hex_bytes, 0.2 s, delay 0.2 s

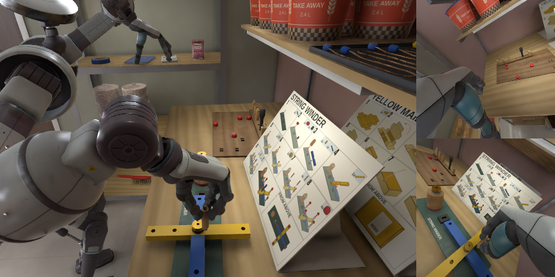R -18 377 391, 0 100 1, 92 -1 40, 5, tips 21 45 153, 34 70 154, 9 71 155. L -249 203 1147, 0 100 0, -91 0 -41, 119, tips 21 14 152, 30 -130 154, 6 -130 154. Camera 1406, -1 47 88, 100 2 0

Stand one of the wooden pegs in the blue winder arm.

717762848800800800FFF800800800800800800800800800800800800800800800000800800800800800800800800800
